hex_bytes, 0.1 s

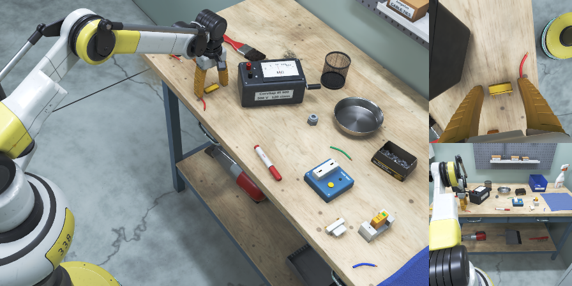R -10 1160 1180, 0 100 0, -82 0 -57, 78. Camera 1166, 0 77 63, 100 0 0

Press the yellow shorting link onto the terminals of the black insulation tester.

800800800800800800A7C
